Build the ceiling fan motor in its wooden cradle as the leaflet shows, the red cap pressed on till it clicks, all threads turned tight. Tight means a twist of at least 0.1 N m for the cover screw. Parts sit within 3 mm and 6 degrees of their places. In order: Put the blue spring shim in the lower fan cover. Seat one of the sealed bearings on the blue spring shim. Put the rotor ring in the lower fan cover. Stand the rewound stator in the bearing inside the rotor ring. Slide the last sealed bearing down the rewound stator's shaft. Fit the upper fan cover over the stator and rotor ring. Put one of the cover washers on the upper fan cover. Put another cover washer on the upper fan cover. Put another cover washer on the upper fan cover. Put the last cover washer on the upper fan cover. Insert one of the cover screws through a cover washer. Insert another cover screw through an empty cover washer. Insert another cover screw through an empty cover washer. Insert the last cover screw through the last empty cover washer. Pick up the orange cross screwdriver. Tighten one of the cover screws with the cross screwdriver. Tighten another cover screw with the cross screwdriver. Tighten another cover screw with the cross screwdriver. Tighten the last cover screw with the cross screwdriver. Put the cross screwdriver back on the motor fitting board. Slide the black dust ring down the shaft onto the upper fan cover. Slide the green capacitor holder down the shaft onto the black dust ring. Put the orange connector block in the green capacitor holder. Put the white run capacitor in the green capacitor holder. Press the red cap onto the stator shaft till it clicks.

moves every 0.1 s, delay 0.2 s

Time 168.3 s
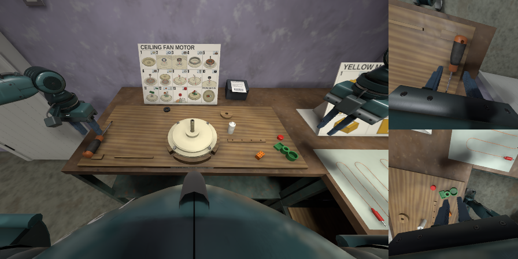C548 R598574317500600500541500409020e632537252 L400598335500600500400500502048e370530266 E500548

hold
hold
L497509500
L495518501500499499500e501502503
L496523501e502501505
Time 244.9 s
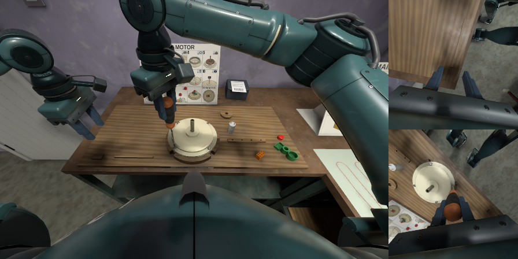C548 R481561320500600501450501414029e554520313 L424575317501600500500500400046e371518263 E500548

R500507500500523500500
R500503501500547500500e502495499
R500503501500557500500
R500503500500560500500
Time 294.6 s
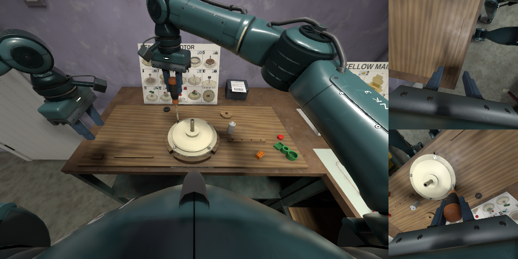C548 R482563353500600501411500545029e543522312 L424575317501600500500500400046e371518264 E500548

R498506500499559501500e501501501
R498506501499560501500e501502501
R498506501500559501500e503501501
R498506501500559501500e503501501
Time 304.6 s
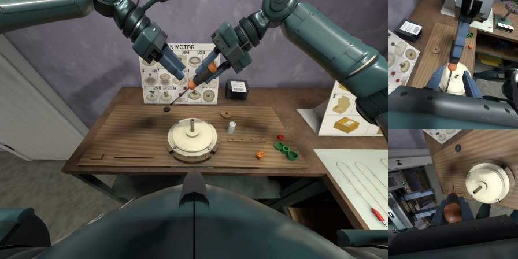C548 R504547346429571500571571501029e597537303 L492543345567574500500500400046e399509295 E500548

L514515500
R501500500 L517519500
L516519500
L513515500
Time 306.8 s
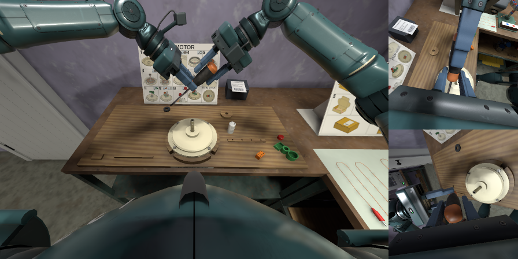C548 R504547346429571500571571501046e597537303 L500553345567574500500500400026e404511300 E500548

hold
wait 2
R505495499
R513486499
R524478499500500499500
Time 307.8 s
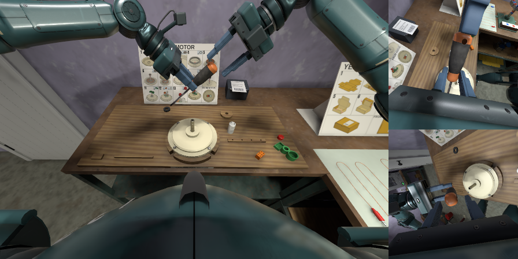C548 R516538345431572500572569500055e601534300 L500553345567574500500500400026e404511300 E500548

R543530479500500483500 L480510496500508504500
R542530479500500483500 L466517494501514507500
R542531479500500482500 L455522493501520509500e488510497
R543530479500500482500 L450526492502523510500e488509496
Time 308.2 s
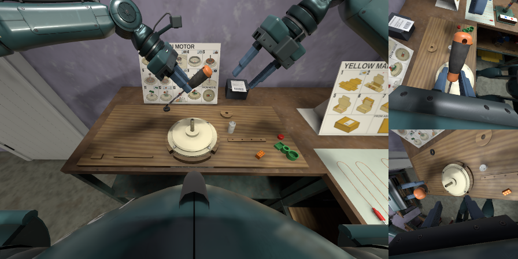C548 R535547336449586501586551500055e611532291 L495555344564577495492500400026e402512299 E500548

R543530478499500483500 L448526491503523511500e488508494
R543529478499500483500 L446527491504523511500e488507493
R543528479500500483500 L447526493505523510500
R540526481500500484500 L447526493505523510500
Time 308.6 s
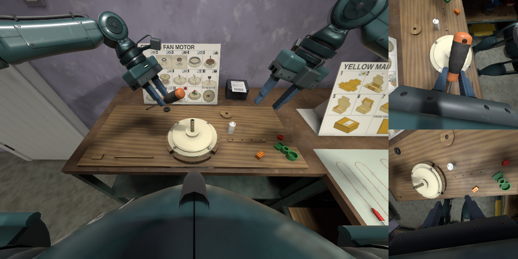C548 R553561327473596500596527500055e620534281 L473567341548586480459501409026e396517297 E500548

R535523483499500486500 L447526493506523510500
R527518486499500489500 L447525494507523509500e485506488
R519513490500500492500 L447525495508524508500e483504484
R511507495500500495500 L448525495508523507500e482505482
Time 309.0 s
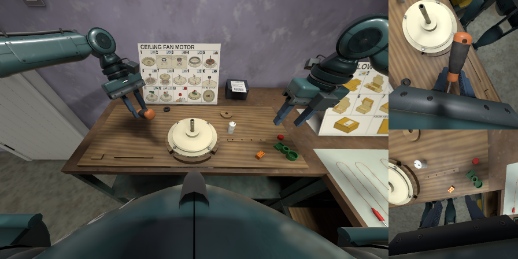C548 R570571319494600500600506500055e626536271 L450578338527593475431501428026e390521293 E500548

L448525495509523506500
R500500500 L449524496509523505500
L449524496510523505500
L449525496510523504500
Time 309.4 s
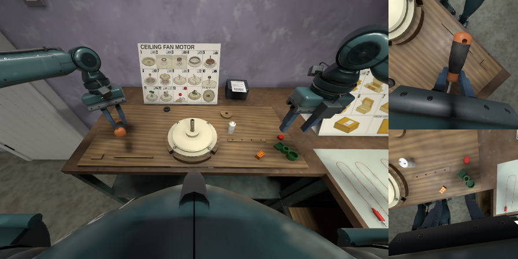C548 R574574317500600500600500500055e628536267 L428589336510598481410501456026e382524285 E500548

L450525497510523503500e481510470
L456525498509521502500e485510474
L467526498507516501500e489510479
L479525498505510501500e494508488
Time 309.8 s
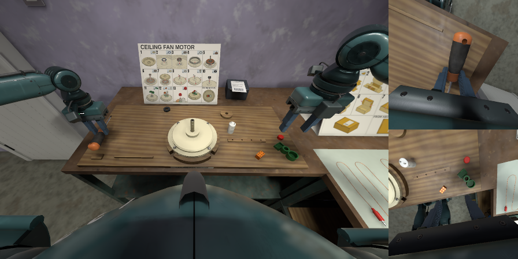C548 R574574317500600500600500500055e628536268 L406600335501600494401500489026e374530274 E500548

L491521499
L499513500501501500500
L501505500
hold
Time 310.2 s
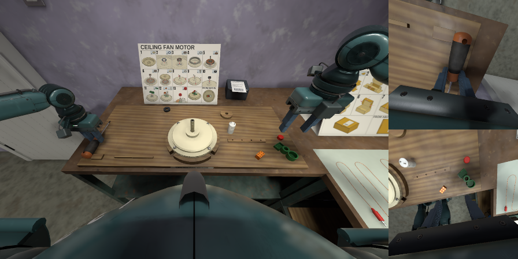C548 R574574317500600500600500500055e628536268 L398610334500600500400500501026e370533268 E500548

hold
hold
L500501500
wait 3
L500500500500500500500
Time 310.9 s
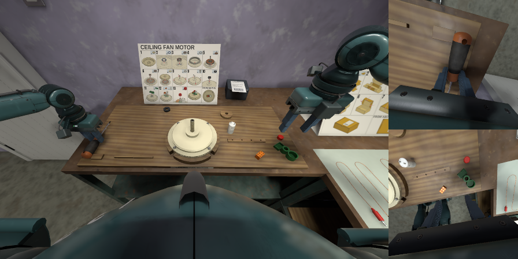C548 R574574317500600500600500500055e628536268 L398610334500600500400500502026e370533268 E500548

hold
R500500500
hold
L500500500500500500523
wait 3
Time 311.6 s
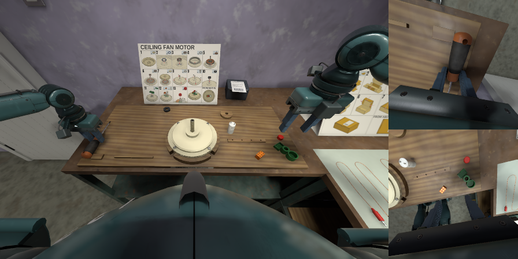C548 R574574317500600500600500500055e628536268 L398610334500600500400500502035e370533268 E500548

hold
hold
L500498500
L501488500499499500500
L504479503499495500500
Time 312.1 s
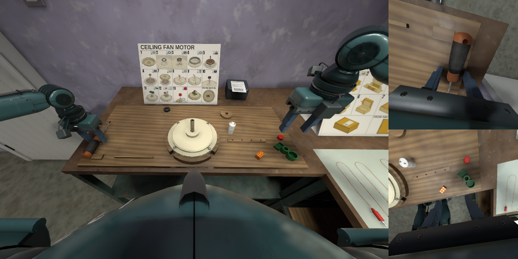C548 R574574317500600500600500500055e628536268 L398610334500600500400500502049e370533268 E500548

L515477512499482500500
L525482521499468500500
L531490526498460499500e518490532
L534498526498457499500
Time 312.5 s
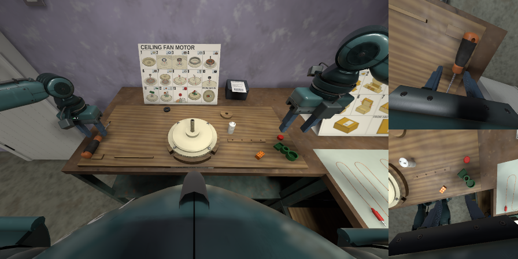C548 R574574317500600500600500500055e628536268 L403601338500600499401500483049e371532270 E500548

L535500527499455499500
L535501528499455499500
L534501528499456498500e525499529
L534501529500456498500e527497528
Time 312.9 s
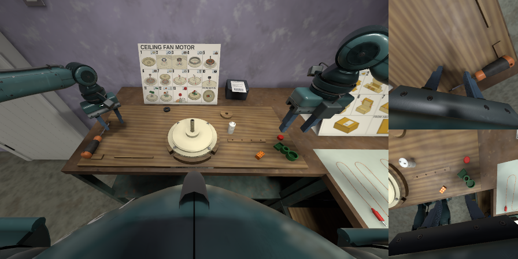C548 R574574317500600500600500500055e628536267 L417600349503600497431500427049e380529284 E500548

L534501528500455498500e527498525
L534501528500455498500e528499523
L534501528501455498500e529502523
L534501529501456498500e530501520
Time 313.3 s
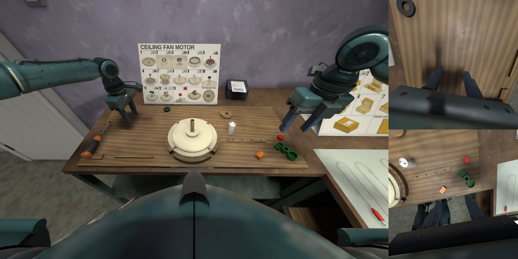C548 R574574317500600500600500500055e628536268 L432600361507600499490499400049e392528296 E500548

L533501529501456498500e532502519
L533501529502456498500e534501518
L533500529502456498500e537502517
L532500528502457498500e540503516
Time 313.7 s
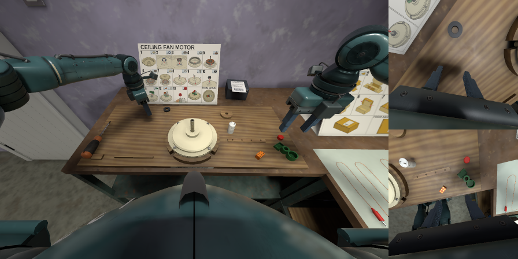C548 R574574317500600500600500500055e628536268 L447601374508600505553499415049e405529305 E500548

L529501525502462499500
L523502520502468499500
L514507512502480500500
L506510506501490500500
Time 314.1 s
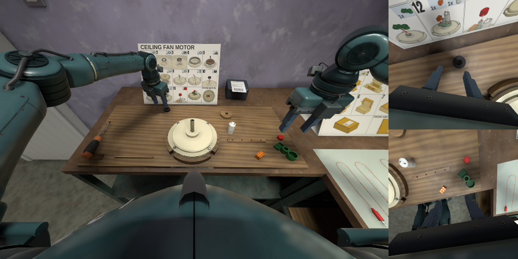C548 R574574317500600500600500500055e628536267 L460601385505599511592500460049e422531312 E500548

L502507502
hold
hold
hold
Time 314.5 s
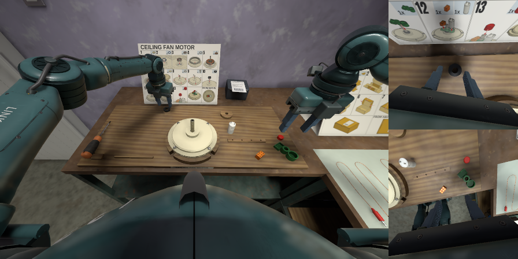C548 R574574317500600500600500500055e628536267 L463604387504599513597500474049e429534314 E500548

hold
L502508499
L504515498
L504516498
L501511500501500500500
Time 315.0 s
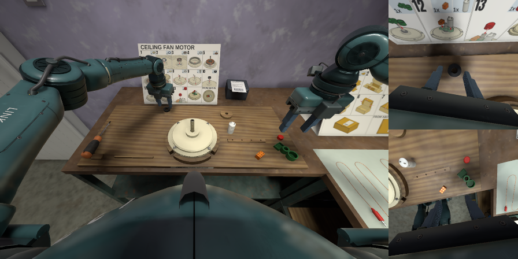C548 R574574317500600500600500500055e628536268 L463607387504599513596500473049e429534314 E500548

L500506500
hold
hold
L500500500500500500474
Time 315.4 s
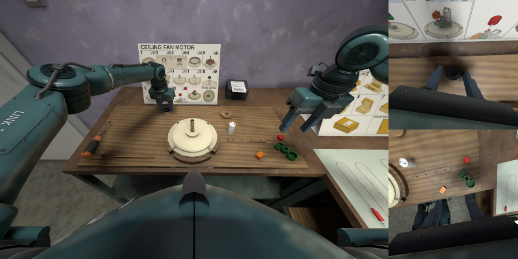C548 R574574317500600500600500500055e628536267 L464611387504599514596500474049e429537314 E500548

hold
hold
hold
hold
hold
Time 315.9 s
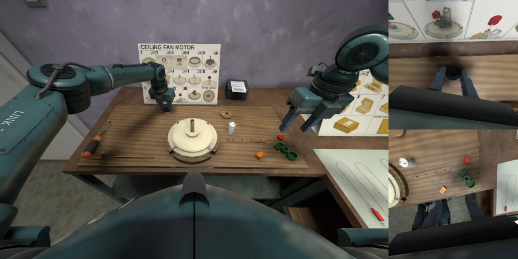C548 R574574317500600500600500500055e628536267 L464611387504599514596500474034e429537314 E500548

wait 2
L502487497
L506475492e493478498
L513470480
L521472468
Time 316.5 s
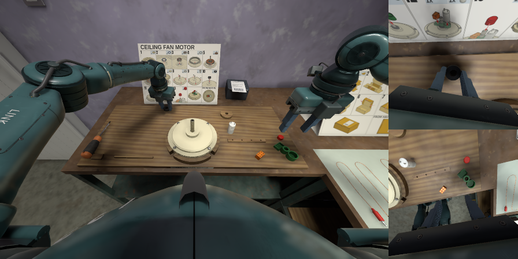C548 R574574317500600500600500500055e628536267 L465607386504599514596500473034e429536314 E500548

L525473463
L526473462
L526474461e495473492
L527475461e500473492
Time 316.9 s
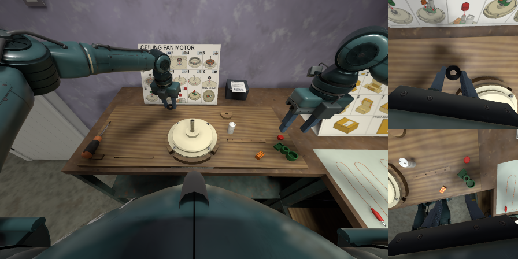C548 R574575317500600500600500500055e628536267 L473595372504599514596500474034e423523311 E500548

L527475461e502475492
L527474460e503477492
L526474461e504478492
L526475462e507480493
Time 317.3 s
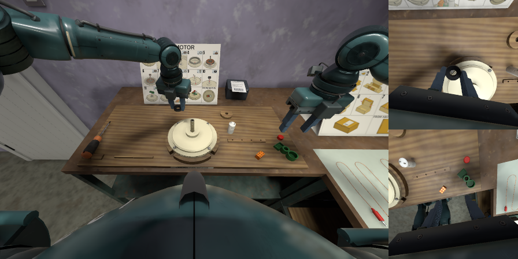C548 R574574317500600500600500500055e628536267 L484584355503599514596500474034e422511308 E500548

L523478466e508483494
L519483472e508485494
L513494481499500499500
L507503489
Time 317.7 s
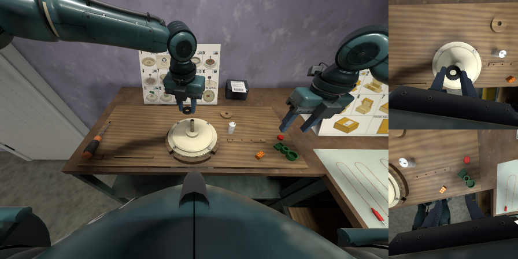C548 R574574317500600500600500500055e628536268 L495574340503599514596501474034e424503305 E500548

L503505496
hold
hold
hold
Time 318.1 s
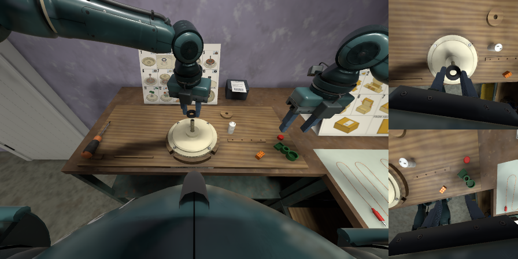C548 R574574317500600500600500500055e628536267 L497574335504599513596500474034e426501304 E500548

hold
L501508500
L502514500
L502516500
L501513500
L500510500
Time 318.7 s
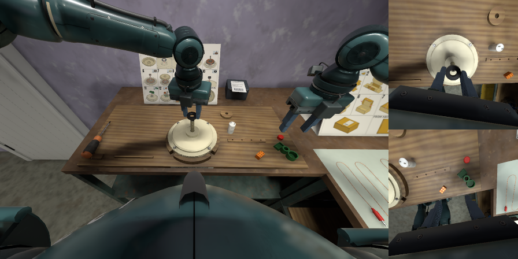C548 R574574317500600500600500500055e628536268 L498577335504599513597500474034e427502305 E500548

L500507500
L500504500
hold
hold
